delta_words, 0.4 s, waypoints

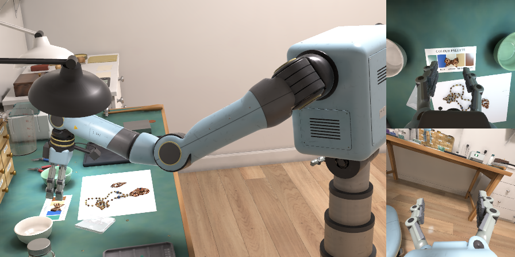R 368 818 1867, -98 7 -19, -20 -29 93, 104. L -419 680 1373, -23 97 3, 3 -3 100, 56. Camera 1497, -2 35 94, 100 6 0

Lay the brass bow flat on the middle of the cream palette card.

R right 0 L right 23 up 38 near 4 tipaway 1 tipleft 8
